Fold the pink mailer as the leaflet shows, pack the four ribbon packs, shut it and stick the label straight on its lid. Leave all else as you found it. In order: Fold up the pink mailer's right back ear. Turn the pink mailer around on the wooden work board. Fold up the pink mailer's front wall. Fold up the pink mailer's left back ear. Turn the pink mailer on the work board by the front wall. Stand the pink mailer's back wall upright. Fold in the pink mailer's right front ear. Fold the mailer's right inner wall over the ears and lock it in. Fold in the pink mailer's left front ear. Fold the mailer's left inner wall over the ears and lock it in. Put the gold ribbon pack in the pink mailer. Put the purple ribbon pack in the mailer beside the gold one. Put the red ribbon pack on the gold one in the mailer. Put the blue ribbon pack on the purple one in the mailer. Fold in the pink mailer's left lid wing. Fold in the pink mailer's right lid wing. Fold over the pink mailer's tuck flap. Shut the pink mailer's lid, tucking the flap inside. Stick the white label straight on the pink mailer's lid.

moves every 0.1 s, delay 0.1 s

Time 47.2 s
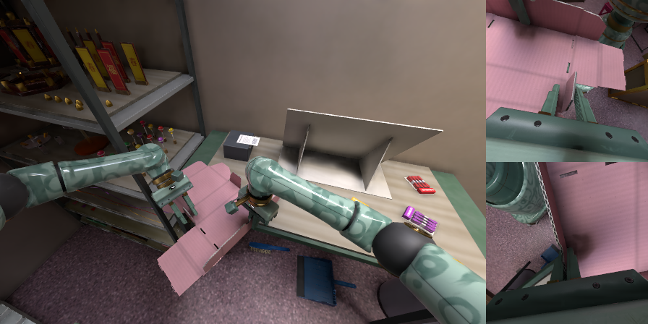C543 R511631320494600493429501571003e573582283 L459629323547575454430500428016e392562295 E511543

L500499499505500505500
L501497498510500510500
L502496497515501517500
L503495496520501522500e499482506
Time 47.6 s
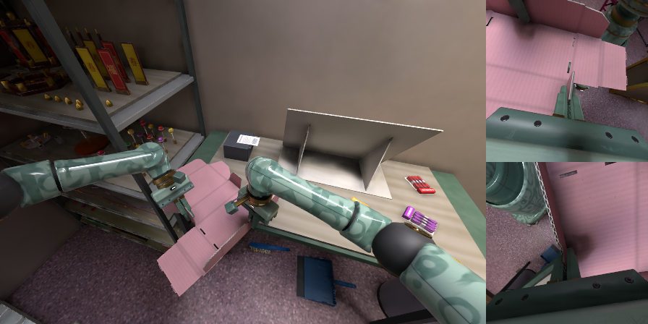C543 R511631320494600493429501571003e573582283 L459629323544579458431500428002e390560295 E511543

L504495495523501524500
L505496495524501525500
L505497494524501525500
L505498494524501526500
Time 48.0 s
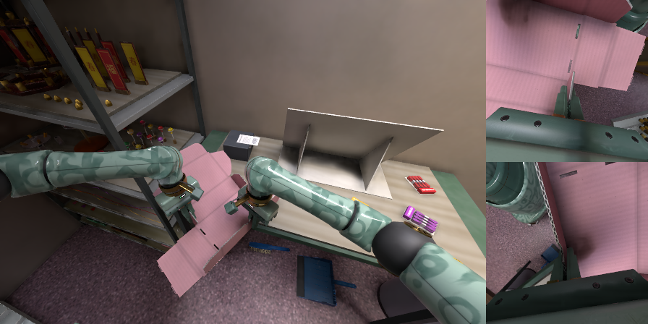C543 R511631320494600493429501571003e573581283 L461626320511599490431500427002e392554298 E511543

L506500494523501526500
L507501494523501525500
L507502494523501525500
L507503494521501523500
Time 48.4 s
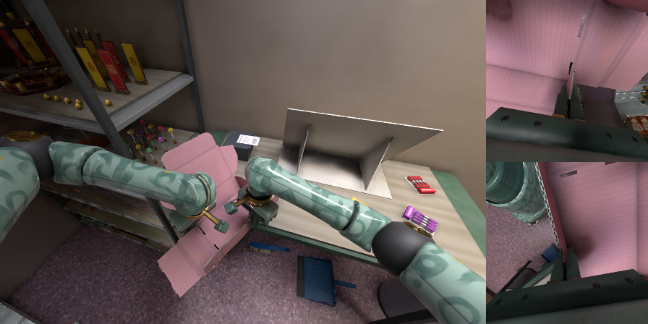C543 R511631320495600493429501571003e573581283 L464625318474593526431501428002e410551311 E511543

L506503495517501519500
L504503496512500514500
L502503497506500508500
L501502498499500502500
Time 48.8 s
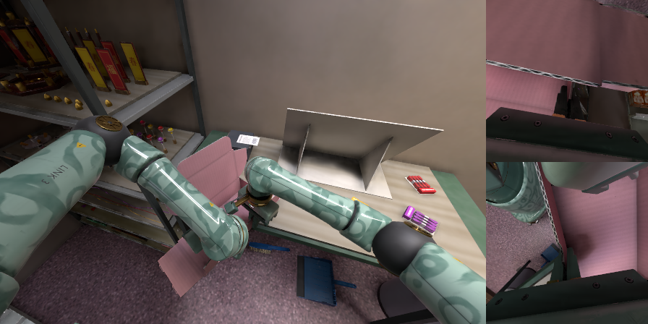C543 R511631320495600493429501571003e573581283 L465626317450571550430501428002e439548318 E511543

L499501500490500493500
L496500502483500485500
L494500504479499480500
L493500505477499479500
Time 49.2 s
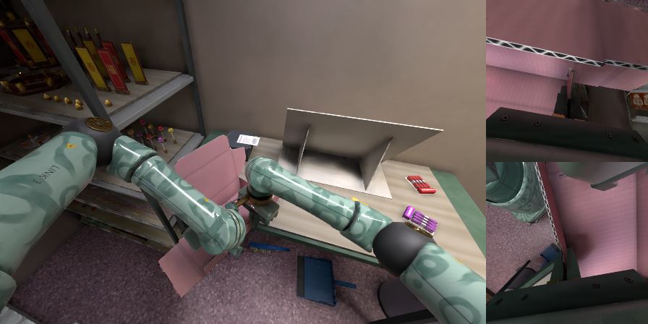C543 R512631320495600494429501570003e573581283 L465626317454577545430500429003e428550316 E511543

L494501505478500479500
L495502504481500481500
L497501502488500488500
L499501501
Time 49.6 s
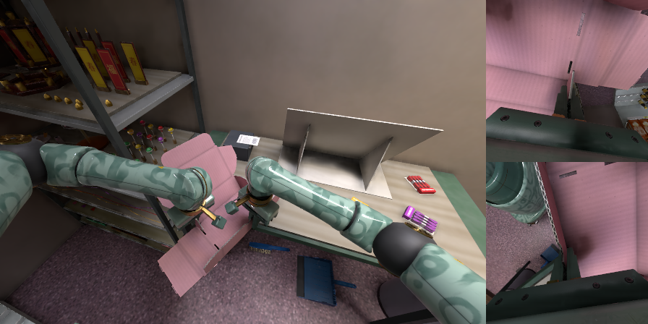C543 R511631320494600493429500571003e573582283 L463625319485598514430500428003e402552306 E511543

hold
hold
R500500500 L501501500499500499540
L500501500499500499540
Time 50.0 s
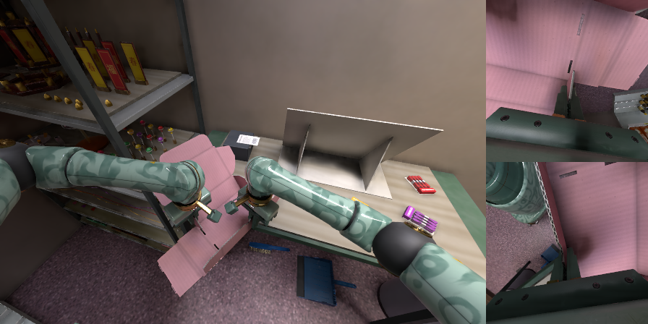C543 R511631320494600493429501571003e573581283 L462625319489599511430500428002e400553305 E511543

L500500500499500500540
L500499499500500500540
L500499499500500500540
hold
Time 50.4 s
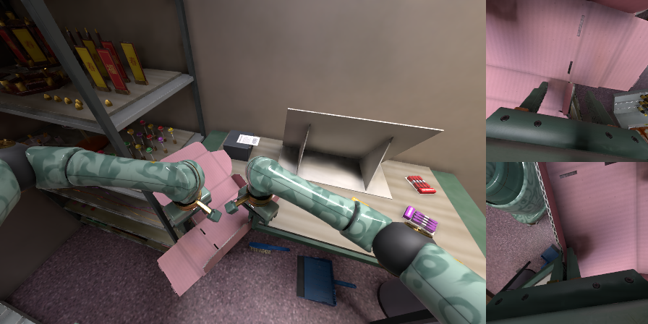C543 R511631320494600493429501571003e573581283 L463626319489599510430500428082e399553304 E511543

L500500500
hold
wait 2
L501491499499500498500
L501477497497500494500
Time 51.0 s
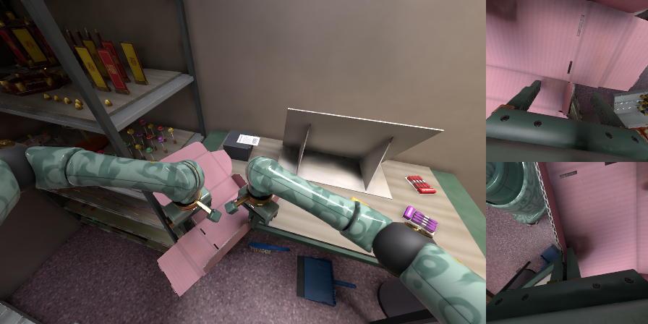C543 R511631320494600493429501571003e573582283 L463626319489599510430500428096e399553304 E511543

R495499495500502500500 L501466495496500491500
R486498487500505500500 L502463494496500490500
R480497485500509500500e490503499 L494469499496499492500
R481498490500514500500 L478482508497499496500
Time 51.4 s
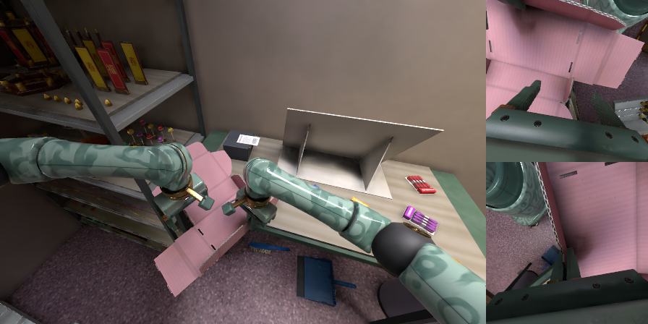C543 R510631319493600493431500572003e572582283 L463615318499600506431504428096e393547301 E511543

R485499495499518500500 L475492516
R490500496499520500500 L488498521498500499500
R495500495500520499500 L502500522
R497500492500520500500 L508500519499499500500
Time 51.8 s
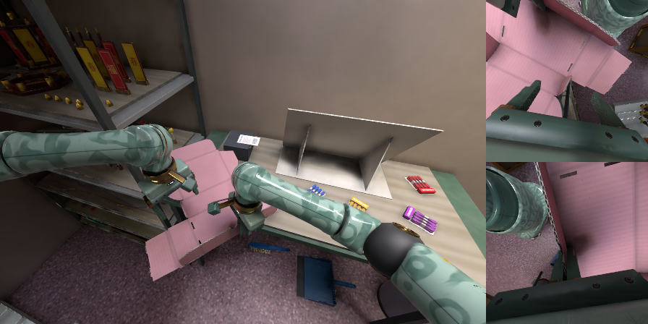C543 R502631315492600495452500588003e569582283 L456608324505600502432505427096e387545296 E511543

R496500491499520500500 L509499516499499500500
R495500491499520500500 L509499515
R495500493499520499500 L511499516499499500500
R496500495499520499500e498502499 L514500518
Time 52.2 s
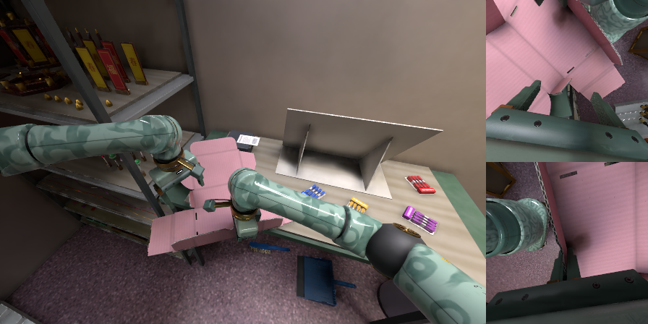C543 R500631312491600498481500598003e570583283 L459608331505600500432504427096e392545300 E511543

R496500499499520500500 L516500520
R497500503499520500500 L517500522499500500500
R497500508500520499500 L519499524499499500500
R498500512500520499500 L521499527499499500500
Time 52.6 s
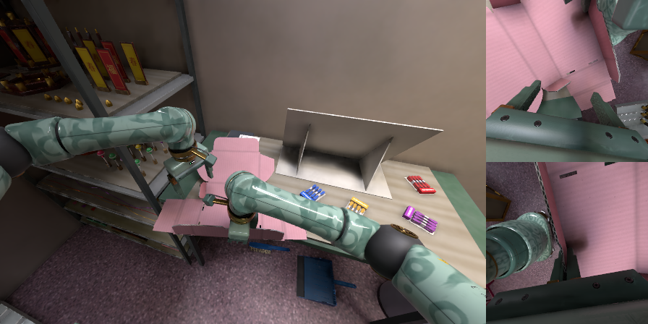C543 R498631311490600500511501599003e569583283 L466608340505600498433502426096e400546306 E511543

R499500516499520500500 L523499530
R499499520499520500500 L525500532500500500500
R500499523500520499500 L526500533500499500500
R500500526500520499500 L527500534499499500500
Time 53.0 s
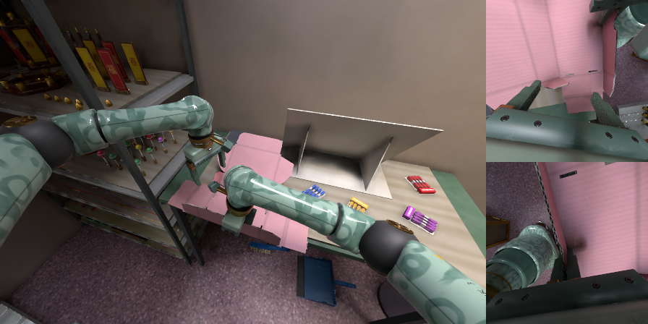C543 R497631317491600503537501593003e566581284 L474608351505600497433501425096e414546313 E511543

R501501526499519500500 L526500531
R501501524500517500500 L523500527500500501500
R501504517499512500500 L520499523502499502500
R500507507497506500500 L519498519504499503500
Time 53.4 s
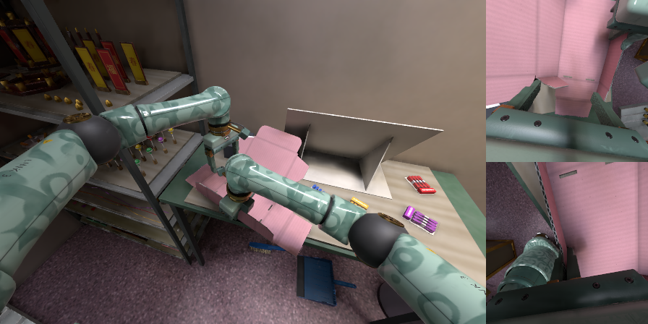C543 R498631329492600505564501577003e561578286 L486609367505600495434499425096e434548317 E511543

R501508501496502499500 L514498513504500503500
R502508500496501498500 L507499507
L501501504
L500501502501500500500
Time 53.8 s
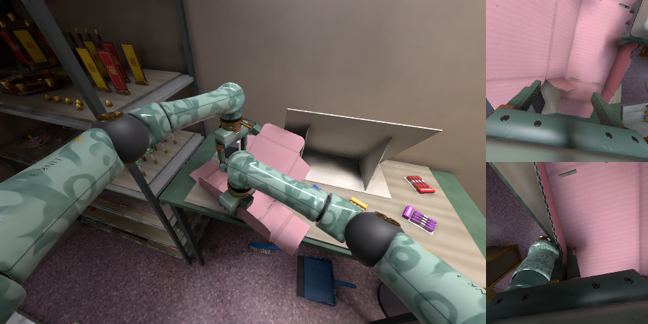C543 R497631332490599504567504574003e560578287 L492608373501600498434499425096e445547318 E511543

hold
hold
hold
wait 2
L499500502
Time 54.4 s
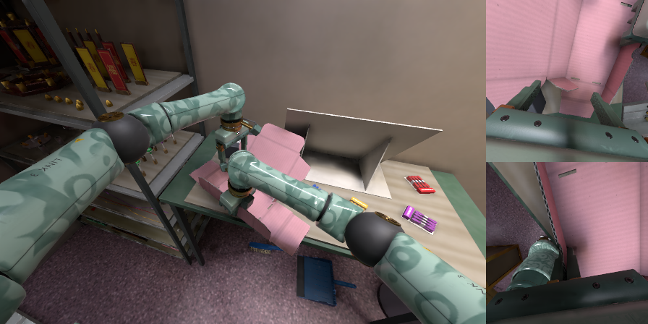C543 R497631331489599503567505574003e560578287 L492608373501600499434500425096e445547318 E511543

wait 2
L500501501
hold
L498502501
L492509500501499499500
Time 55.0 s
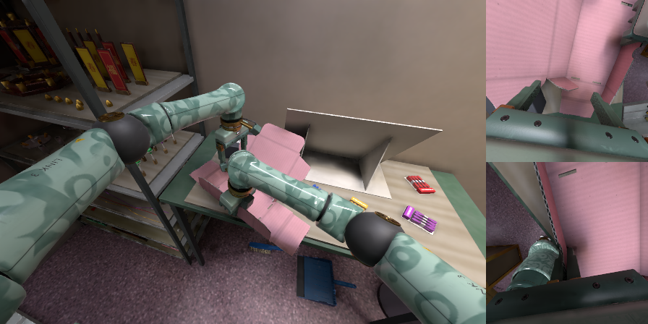C543 R497631331489599503567505574003e560578287 L492608373501600499434500425096e445547318 E511543

L487518499503499498500
L491524500504499497500
L497525502503499497500
L497522501503500498500
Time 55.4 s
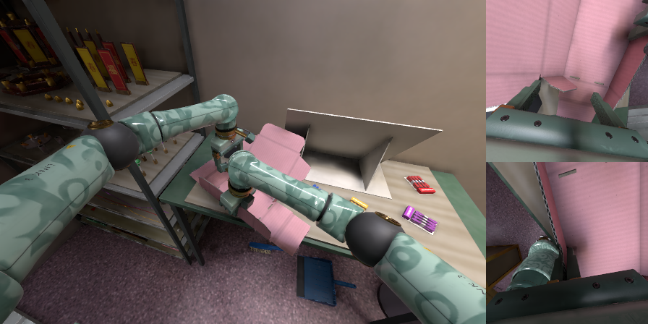C543 R497631332490599503567505574003e560578287 L488616373504600504435505424096e439551318 E511543

L492517498502500498500
L488507496502500498500
L486501494500500500500
L484497490494500505500e495491502
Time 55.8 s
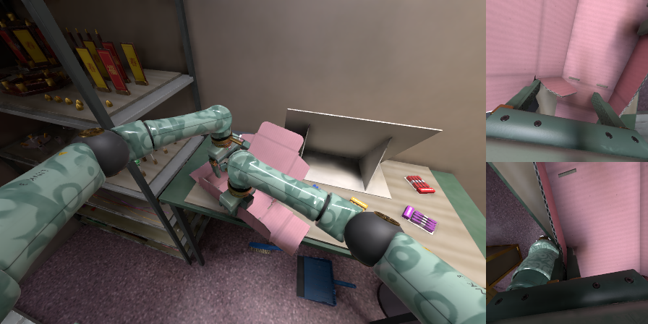C543 R497631331490599503567505574003e560578287 L486620372507599508436511424098e433555317 E511543

L484494488488500511500
L485495487487500512500
L487498488489500510500
L491501492493500506500
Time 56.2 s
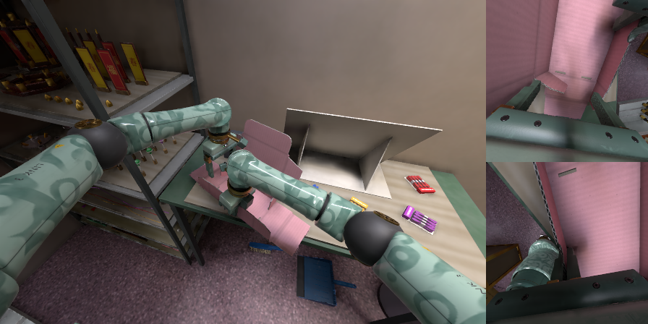C543 R497631331490599503567505574003e559578287 L480616367497600495435494424097e433550318 E511543

L494503497496500504500
hold
hold
L496505491498499502500
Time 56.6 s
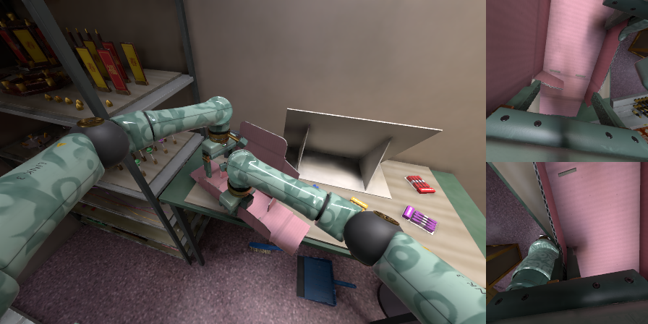C543 R497631331490600502567505574003e559578287 L479616366494599492435490425097e434550318 E511543

L496505484
L498507484499500501500
L500509490500501499500
L499512495502501498500
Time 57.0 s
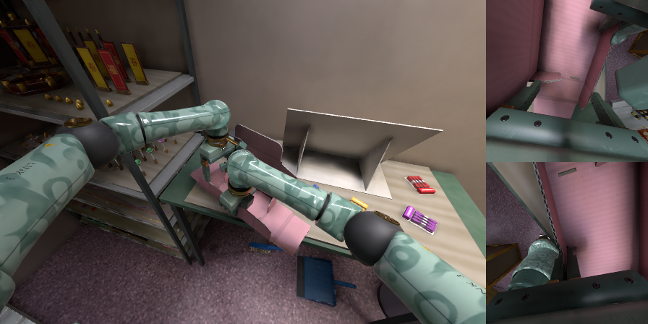C543 R497631331491600503567504574003e560578287 L479616361495600493436491423097e430550317 E511543

L499515496503501497500
L499514496501501498500
L500515497
hold
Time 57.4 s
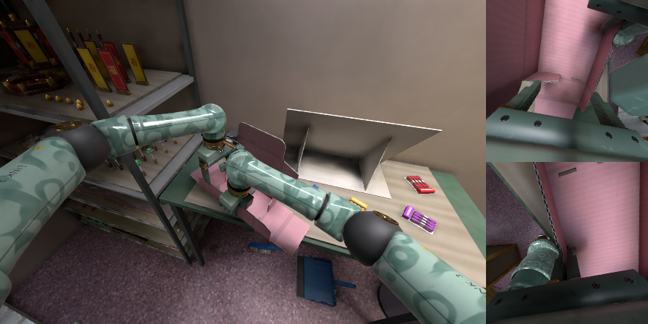C543 R497631332491600503567504574003e559578287 L478617361499600498436498423095e425551317 E511543

hold
R501504500498501499540
R501501500498500499540
R501499500498500499540
R501496501500500500515
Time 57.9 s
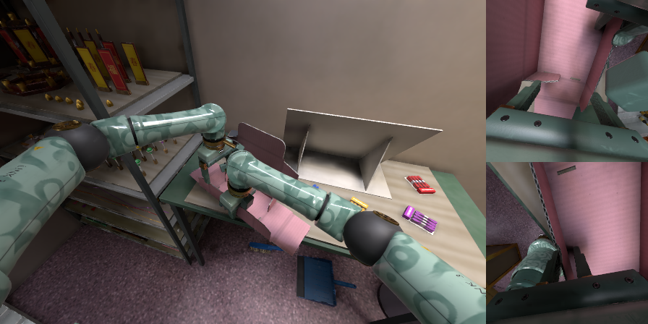C543 R498631331492600502567504574041e559578287 L478617361499600498436498423096e425551316 E511543

R500483501501499500500
R500468501503499499500
R500460501504499498500
R501462499503501499500
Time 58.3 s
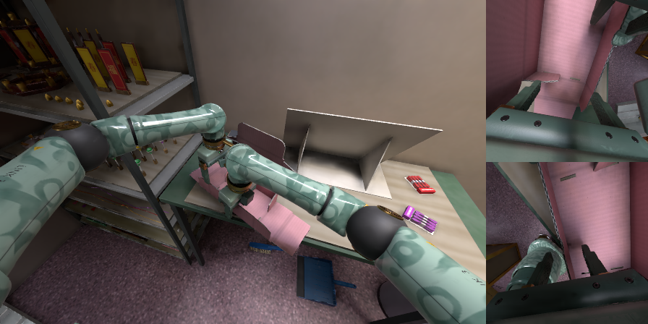C543 R498624331492600504567502574056e561575289 L478617361499600498436498423096e425550316 E511543

R507476493501511500500e512490504
R514492486499523500500e519499499
R517501483498529501500
R517503482498530501500
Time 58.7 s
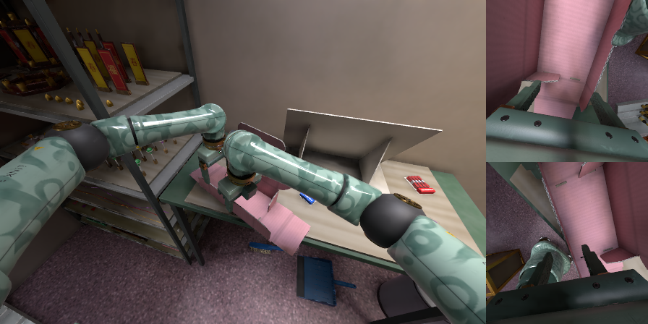C543 R499613329494599508575499566056e566570291 L478617361499600498436498423096e425551316 E511543

R517502482498530501500
R518502482498530502500
R518502482498530502500
R517502482498530501500e520496496
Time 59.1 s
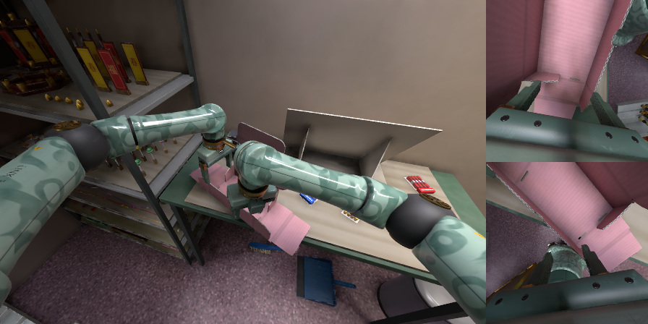C543 R508613320495599510597502522056e577568290 L478617361499600498436498423096e425551316 E511543

R517502482498531501500e518496496
R517502482498531501500
R517502482498530501500
R517502482498530501500
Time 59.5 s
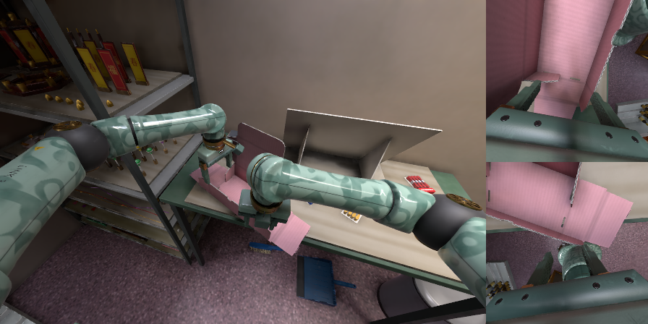C543 R515614311498599510597505477056e585566288 L478617361499600498436498423096e425551316 E511543

R517507482498530502500e518498494
R516514484498527502500e516506491
R510532491499517501500e508521487
R506544500e502530484
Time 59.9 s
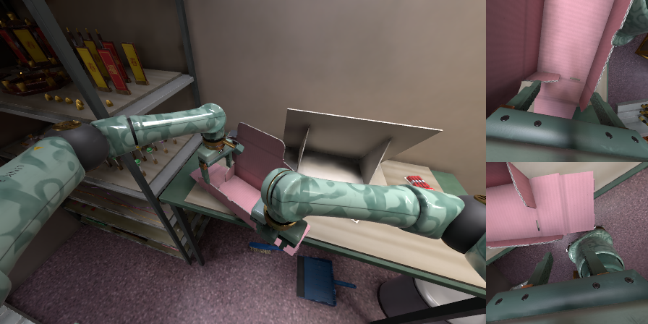C543 R522617303499600509579507439056e593565286 L478617361499600498436498423096e425550316 E511543

R512533510499501500500e506522486
R520513521
R518502531499500501500
R508500537497500503500
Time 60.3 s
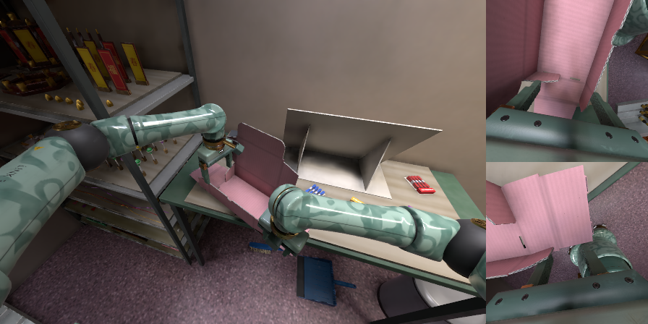C543 R527629306499600509575506434056e596573280 L478617361499600498436498423096e425551316 E511543

R495500537496499504500
R484500534496499503500
R475500525497500503500
R472500515498500503500
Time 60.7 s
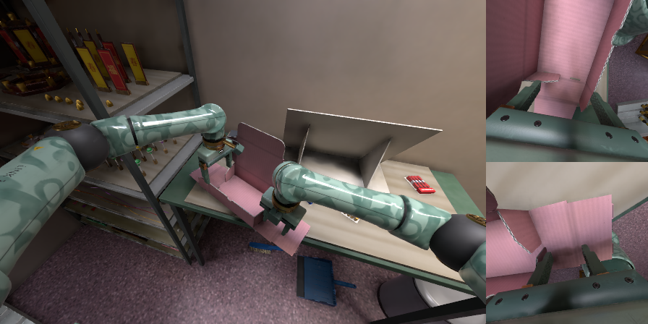C543 R526629321495600503575506435056e591572283 L478617361499600498436498423096e425551316 E511543

R471500505
R473500498
R483501497
R497501499500500500500
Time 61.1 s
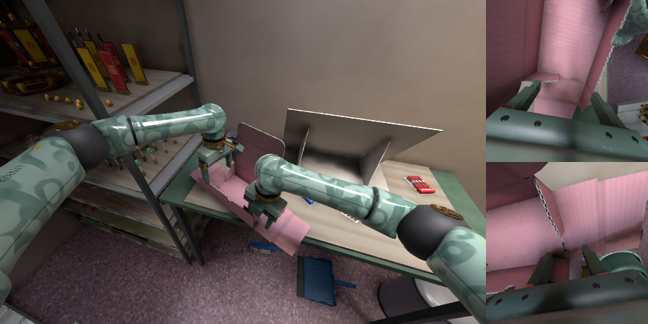C543 R515629324493600501575506434056e580572287 L478617361499600498436498423096e425551316 E511543

R519500500500500500500
R538497498501500499500
R543491487502500497500e540495486
R539485476502500496500
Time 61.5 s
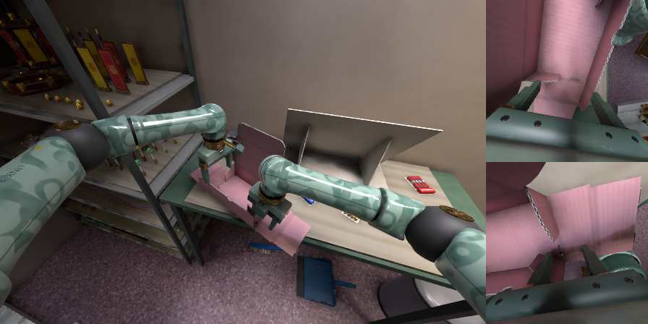C543 R521628323493600502575507434056e587572285 L478617361499600498436497423096e425551316 E511543

R538487474500500495500
R539491478496500494500
R527496487
R511499495
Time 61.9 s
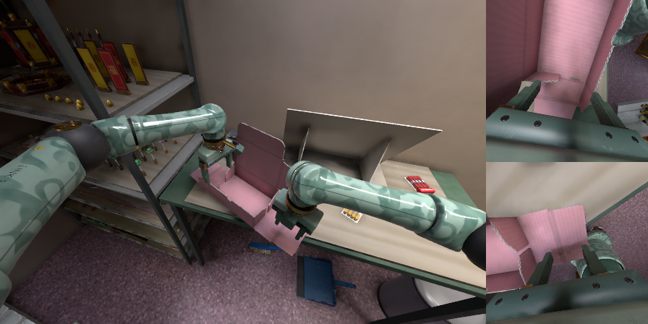C543 R538623313500600503575502434056e602567280 L478617361499600498436498423096e425551316 E511543

R503501499498500499500
hold
hold
hold
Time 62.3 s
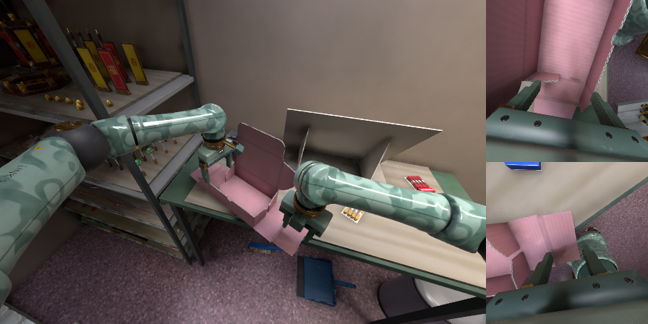C543 R541622311501600501575499434056e604566279 L478617361499600498436498423096e425551316 E511543

hold
hold
R500501503
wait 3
R516510484496500507500
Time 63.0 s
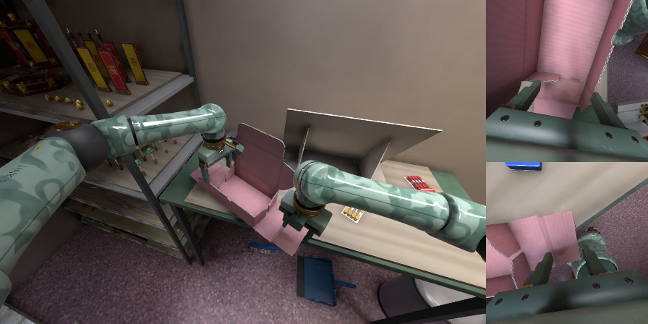C543 R541622311501600500575499434056e604566279 L478617361499600498436498423096e425551316 E511543

R530521469492500514500
R531533471495500517500
R520538483499500516500
R506526495501500509500
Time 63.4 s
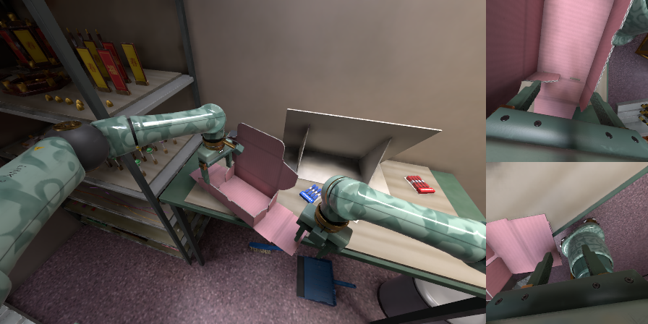C543 R548628303488599494575505434056e616572264 L478617361499600498436498423096e425551316 E511543

R498511502500500502500
R495498504
R494483505498500496500e494494514
R489464510500501492500
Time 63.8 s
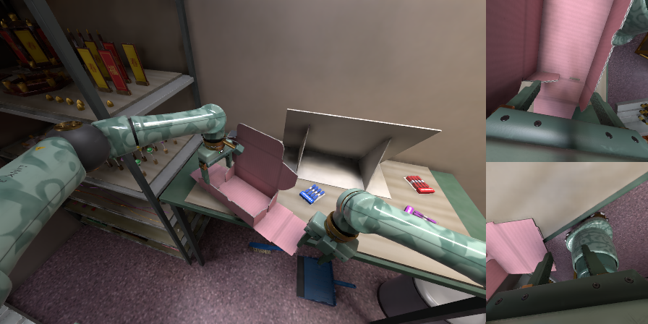C543 R550634301476597496574516435055e619575258 L478617361498600498436497424096e425551317 E511543

R486454514502501488500
R480454521503501484500
R475459526503501483500
R471469528502500488500
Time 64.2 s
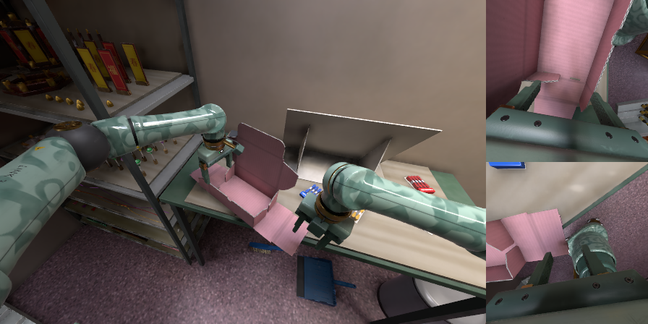C543 R544616307491600499574507434056e612564273 L478617361499600498436498424096e425551316 E511543

R470479528
R471489527e467494521
R472496526e468501516
R473502524e470503513
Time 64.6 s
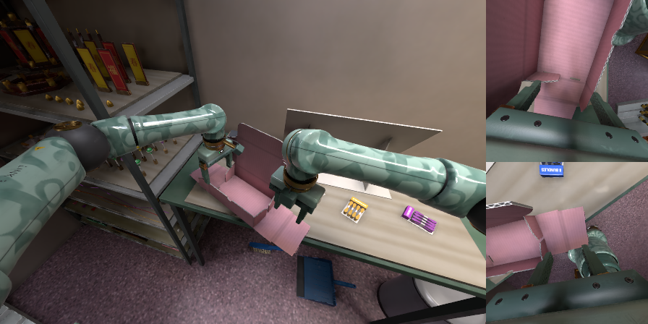C543 R532606318501600501575500433056e596554288 L478617361499600498436497424096e425551316 E511543

R475506522e472505510
R477516521e472513507
R478525520501500500500
R486530517504500498500
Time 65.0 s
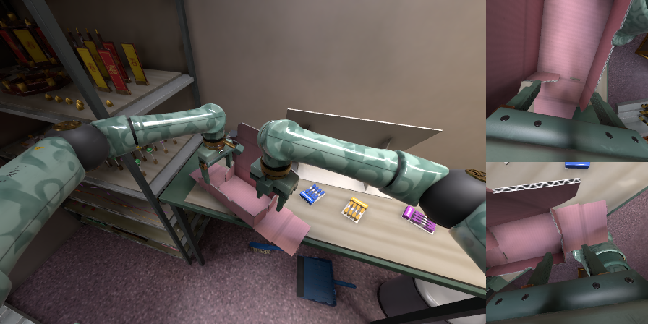C543 R521608327502600501575499434056e582556292 L478617361499600498436497424096e425551316 E511543

R495530513508500494500
R506528509513500490500
R514524508517500486500
R519518510520500483500
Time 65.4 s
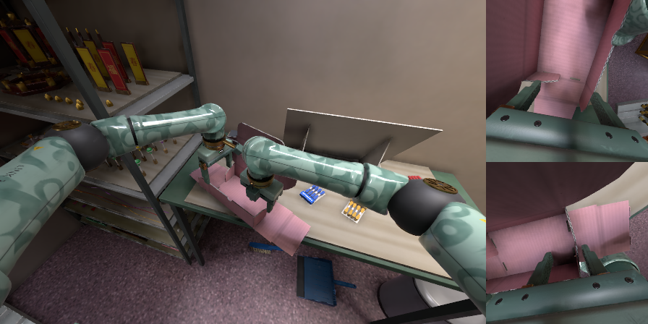C543 R517618332509599508575499433056e575562292 L478617361499600498436497424096e425550316 E511543

R521513513522500480500
R521510514521500480500
R519510513517499481500
R511507508509499488500
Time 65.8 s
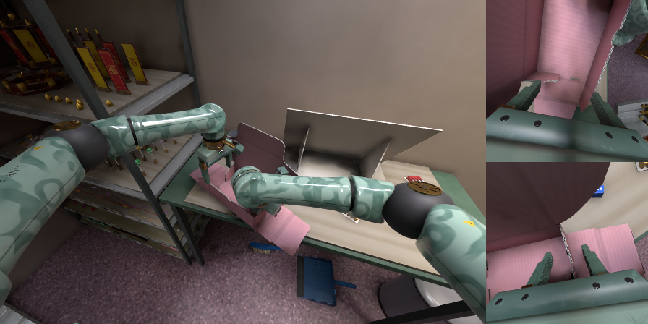C543 R527626337537584540574499433056e572564292 L478617361499600498436497424096e425550316 E511543

R504503504
hold
hold
hold
